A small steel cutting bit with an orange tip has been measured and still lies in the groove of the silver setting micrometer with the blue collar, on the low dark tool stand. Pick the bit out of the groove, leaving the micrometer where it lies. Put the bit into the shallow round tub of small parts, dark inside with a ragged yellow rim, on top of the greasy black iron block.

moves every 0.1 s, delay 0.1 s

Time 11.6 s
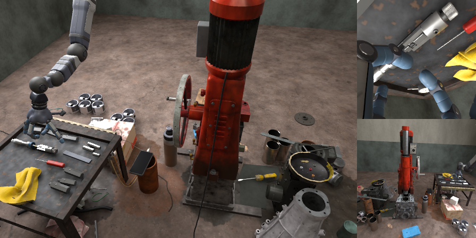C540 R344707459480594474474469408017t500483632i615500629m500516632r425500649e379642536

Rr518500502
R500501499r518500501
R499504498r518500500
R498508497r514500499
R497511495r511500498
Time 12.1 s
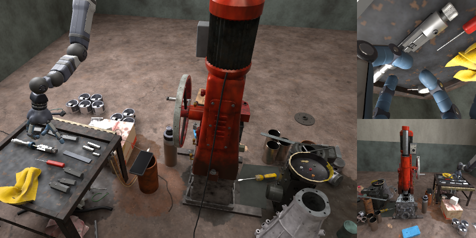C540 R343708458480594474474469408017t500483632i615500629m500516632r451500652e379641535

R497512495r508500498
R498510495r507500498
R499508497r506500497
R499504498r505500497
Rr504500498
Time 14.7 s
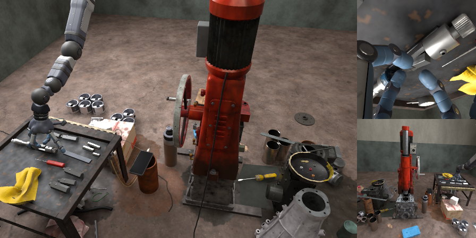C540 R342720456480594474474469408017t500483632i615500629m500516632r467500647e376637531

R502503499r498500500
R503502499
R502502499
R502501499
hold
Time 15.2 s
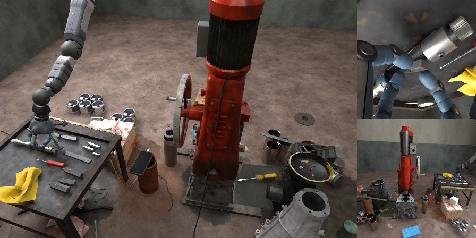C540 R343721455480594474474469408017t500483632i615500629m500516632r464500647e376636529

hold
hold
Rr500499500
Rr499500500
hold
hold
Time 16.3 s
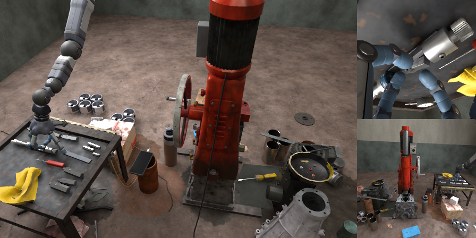C540 R343721455480594474474469408017t500483632i615500629m500516632r464501647e376636529

hold
hold
hold
hold
hold
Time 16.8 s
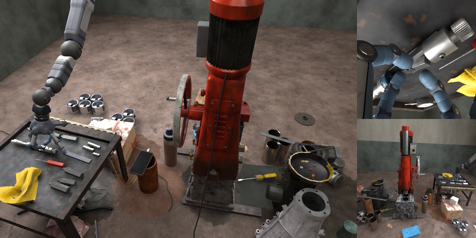C540 R343721455480594474474469408017t500483632i615500629m500516632r464501647e376636529

hold
Rr498500500
hold
hold
hold
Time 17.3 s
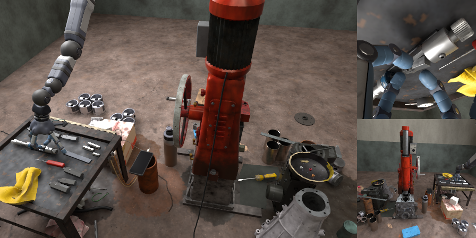C540 R343721455480594474474469408017t500483632i615500629m500516632r464501646e376636529

hold
hold
hold
Rr499500500
hold
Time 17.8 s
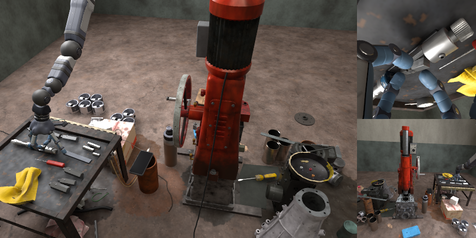C540 R343721455480594474474469408017t500483632i615500629m500516632r463502646e376636529

Rr499500500
hold
hold
Rr499500500
hold
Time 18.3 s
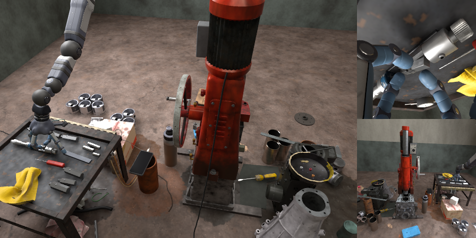C540 R343721455480594474474469408017t500483632i615500629m500516632r463502646e376636529

Rr499500500
hold
Rr499500500
hold
hold
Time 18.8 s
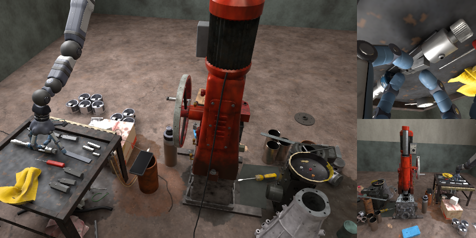C540 R343721455480594474474469408017t500483632i615500629m500516632r462502646e376636529

Rr499500500
hold
hold
Rr499500500
hold
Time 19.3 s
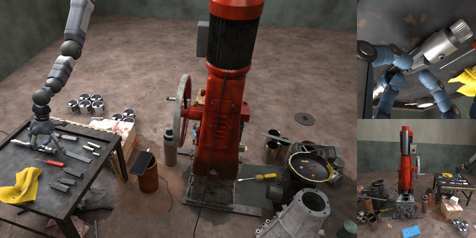C540 R343721455480594474474469408017t500483632i615500629m500516632r462502646e376636529

hold
R500498500
R500495500r499500500
R499493500500499500500
R499492500
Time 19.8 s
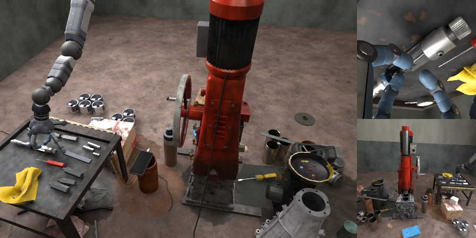C540 R343719455480594474475469408017t500483632i615500629m500516632r461502646e376637530

R497492500
R497493499
R498495499
hold
hold
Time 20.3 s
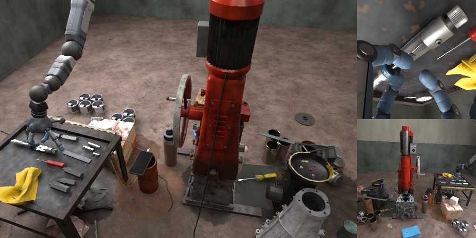C540 R342716455480594474475469408017t500483632i615500629m500516632r461502646e376637531

hold
Rr505498501
hold
Rr505498501
hold
hold
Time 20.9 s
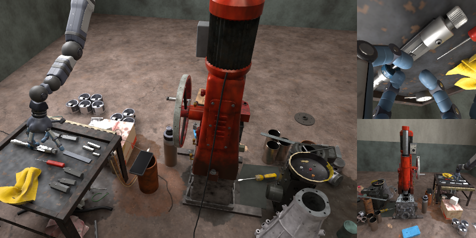C540 R342716455480594474475469408017t500483632i615500629m500516632r466500647e376637531

Rr501500500
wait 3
R499502500
R499504500499501500500
R499505500
R500507500
R500507500
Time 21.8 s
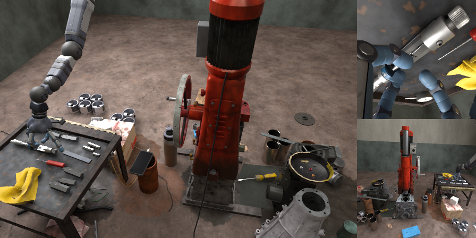C540 R342718455480594473474468409017t500483632i615500629m500516632r467500647e376637531

R500505499
R501504500
R501503500
R501502500
R501502500
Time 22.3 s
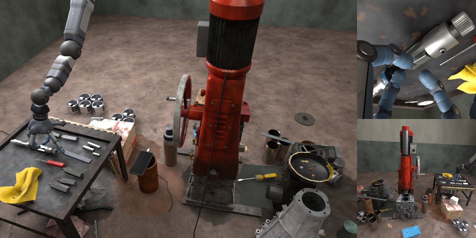C540 R342720455480594473474468409017t500483632i615500629m500516632r467500647e375636530

R501502500r500500499
R502503499
hold
R502501498r501500500
R502500498r502501501
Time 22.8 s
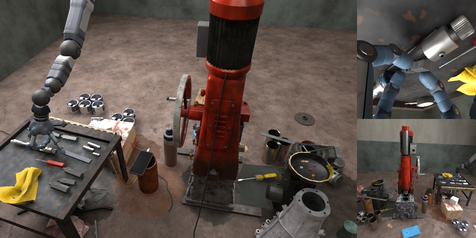C540 R343721454480594473474468409017t500483632i615500629m500516632r466500646e375635529

hold
R501500499r504501501
hold
Rr504500500
Rr504500499
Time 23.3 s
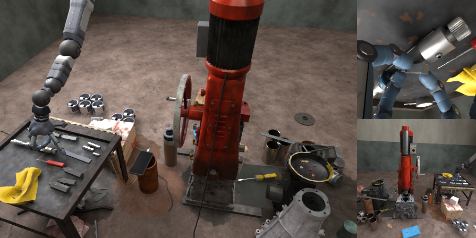C540 R343721454480594473474468409017t500483632i615500629m500516632r467500648e375634528

R501500500m500496501r502500498
Rr500500498
Rm500496501r498500499
Rm500496500r498499499
Rm500496500r498499500
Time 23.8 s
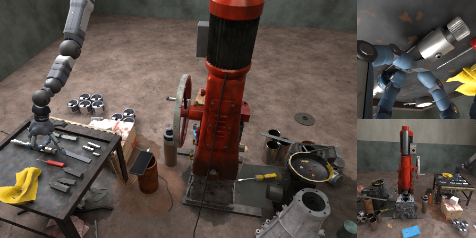C540 R343721454480594473474468409014t500483632i615500629m500513634r467500646e375634528

Rm500496500r500499500
Rm500496500r501500501
Rm500496500
Rm500496500
Rm500496500r502502500
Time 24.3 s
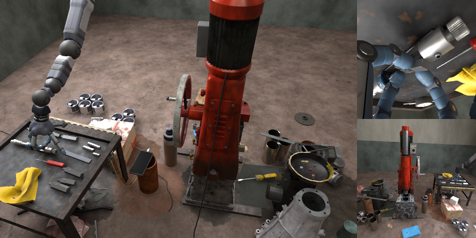C540 R343721453480594473474468409009t500483632i615500629m500509635r466499647e375634528

Rm500496500r503502500
Rm500496500r503503499
Rm499496500r504502499
Rm499495500
R502499501m499495499r503500498
R502498501
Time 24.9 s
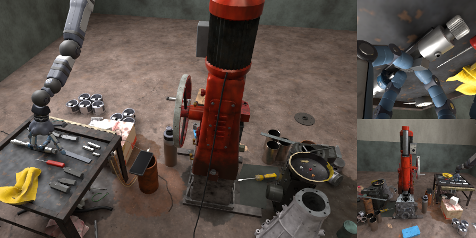C540 R343720453480594473474468409008t500483633i615500629m500507638r468502646e376635528

R502494500r498498500
R502489499
R501484499m500496499
R500482500r499500501
R500483500
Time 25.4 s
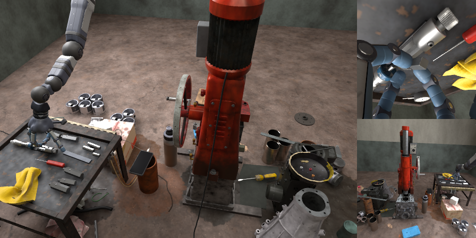C540 R344714454480594473474468409008t500482633i615500629m499506638r466500646e377638531

R500486499m499496498
R500492499
hold
hold
R500495501t500502499m502492495r467500504
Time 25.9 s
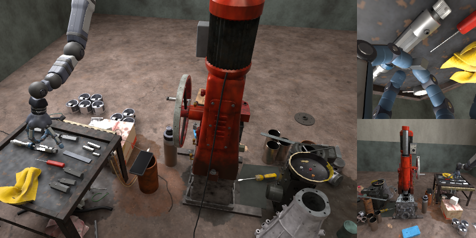C540 R344710454480594473474468409007t500482633i615500629m498505639r466500647e378638532

R499489502499500500500t500505497i497500502m502488491r422500485
R496485508t500507496i494500505m501484488r432500488
R493484515498499499500t500508495i494500505m500484487r462500489
R492487520498499499500i494500505m500484488r498500498
R491492522498499500500i494500505r504500502
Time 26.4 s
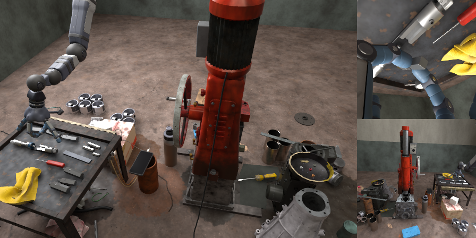C540 R341703459481594470475466409006t500482633i609500634m499504637r400500640e378644539

R492496519i493500505r504500502
R494498514499500500500i493500504m500485489r506500503
R496499507i493500504
Ri493500504r506500503
R500500500i493500504
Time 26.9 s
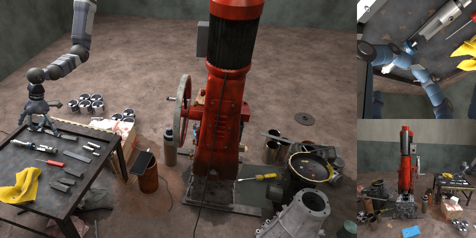C540 R339702466481593468475465410006t500482633i599500640m499504637r408500644e378648545

Ri493500504r502500501
R500500500t500509494i494500503 B500501500
B497504500
Ri496500501 B492509500
B486516500
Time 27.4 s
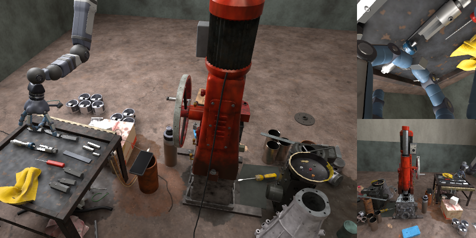C540 R340701466481593468475464410006t500482633i591500645m499504637r410500645e380648546

B480523500
B475529499
B470534499
B466539499
B462544500
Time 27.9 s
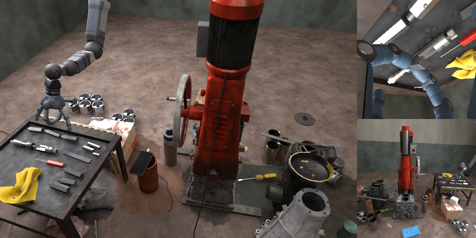C540 R359702478481593469475465410006t500482633i589500645m499504637r410500645e398648557

B459547499
B457550499
Rm500486490r501500500 B456552499
B454553499
B454553499
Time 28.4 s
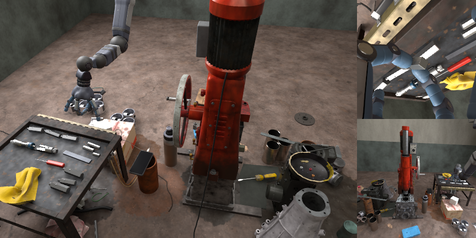C540 R390702496481593469475465410006t500482633i589500645m499504638r411500645e429648575

B455552500
B456551500
B458549499
B460545499
B464541499
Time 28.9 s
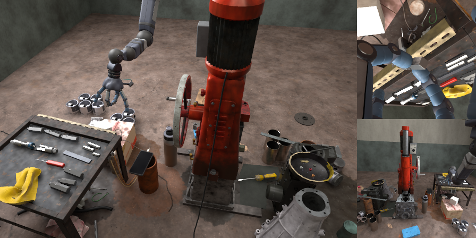C540 R421702515481593469474465410006t500482633i589500645m499504638r411500645e460648593

B468537499
B473532499
B477526500
B483520500
B488513500
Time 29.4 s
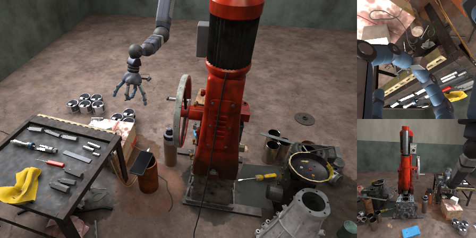C540 R439702526481593469474465410006t500482633i589500645m499504638r411500645e479648604

B494507500
B497505500
B494512500
B487524500
B480537500
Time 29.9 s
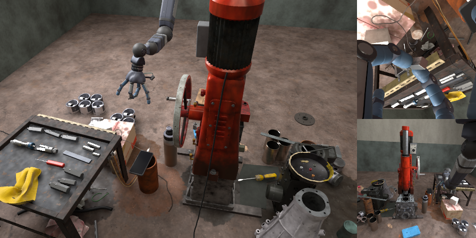C540 R445701528481593469474464410006t500482633i589500645m499504638r411500645e486648607

B475546500
B472552500
B471554499
Rt500509493m499487490 B472553499
B474548500
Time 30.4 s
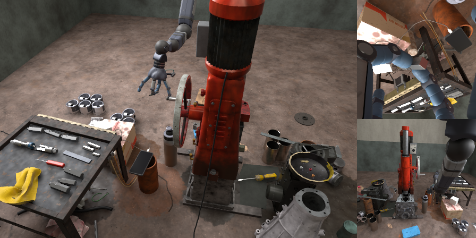C540 R476702538481593469474465410006t500482633i589500645m499504638r411500645e515648616

B478540500
B483531500
B490519500
B496508500
B500505500
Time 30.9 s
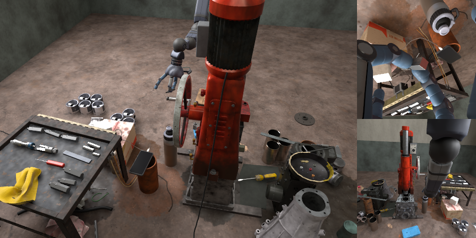C540 R492702543481593469474465410006t500482633i589500645m499504638r411500645e531648621

B501511500
B500521500
B500531500
B500540500
B500547500
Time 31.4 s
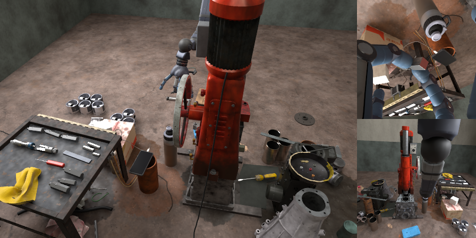C540 R503702540481593469474465410006t500482633i589500645m499504638r411500645e544648619

B500553501
B500558501
B500563500
B500566500
B500568501
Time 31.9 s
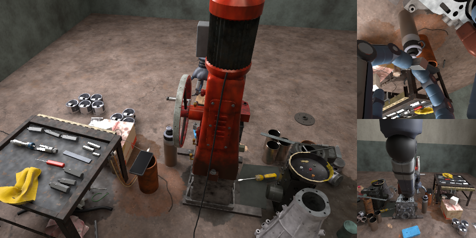C540 R535702534481593469474465410006t500482633i589500645m499504638r411500645e575648613

B500570501
B500571500
B500569500
B501567501
B501564501
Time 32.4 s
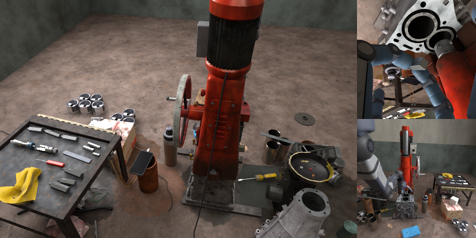C540 R573702527481593469474465410006t500482633i589500645m499504638r411500645e612648605

B500560500
B500555500
B500549500
Rm499487491 B500542501
B500534501
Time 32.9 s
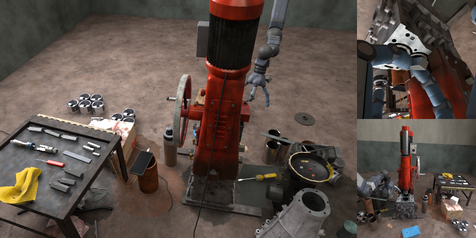C540 R602702521481593469475465410006t500482633i589500645m499504638r411500645e641648600

B500526500
B500518500
B500509500
B502506500
B507512500
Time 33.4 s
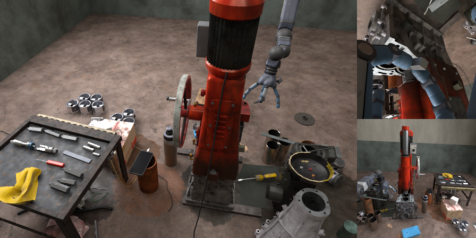C540 R610702519481593469475465410006t500483633i589500645m498504638r411500645e650648598

B514525500
B521538500
B525548500
B527552500
B528553500
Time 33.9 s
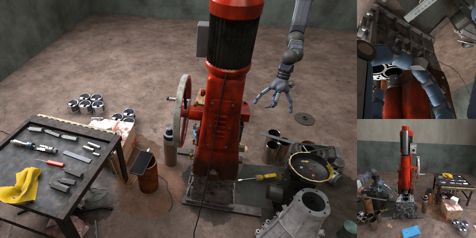C540 R628702505481593469475465410006t500483633i589500645m498504638r411500645e667648584

B527550500
B524544500
B519534500
B512522500
B505510500
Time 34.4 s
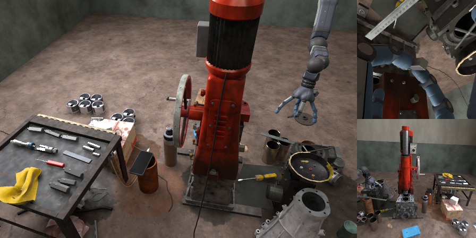C540 R648702489481593469475464410006t500483633i589500645m498504638r411500645e686648568

B506502500
B514502500
B526505501
B538508501
B548511501
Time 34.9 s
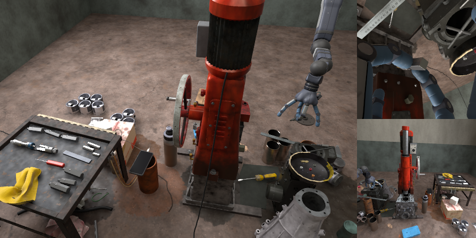C540 R648702479481593469475465410006t500483633i589500645m498504638r411500645e687648558

B555512500
B560513500
B564514501
B565515501
B563514501
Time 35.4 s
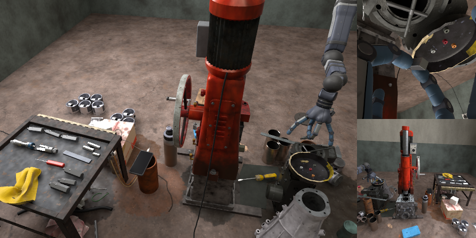C540 R649702445481593468475464410006t500483633i589500645m498504638r411500645e688648524

B559513500
B553511500
B545510501
B536508501
B526506500
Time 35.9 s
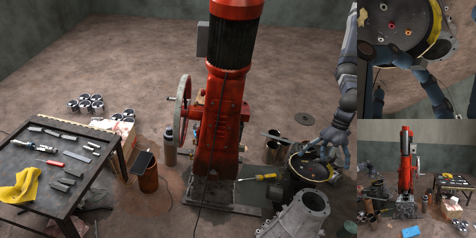C540 R650702416481593468475464410006t500483633i589500645m498504638r411500645e689648496

B514503500
hold
hold
hold
hold
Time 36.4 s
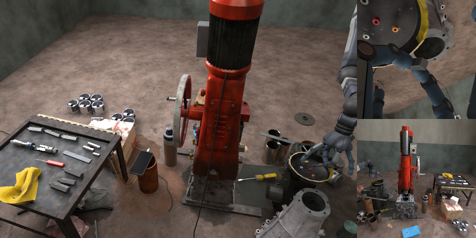C540 R650702414481593469475465410006t500483633i589500645m498504638r411500645e689648493

hold
hold
hold
R499505505502503501500
R498512509505506502500
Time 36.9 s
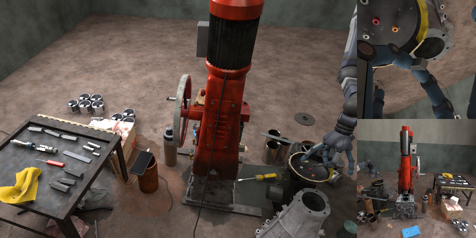C540 R650703414480593470474465410006t500483633i589500645m498504638r411500645e690647492

R499518511508509504500
R498522512509511505500
R498521509509511505500m501487491
R499519505508510504500
R502517500505506502500
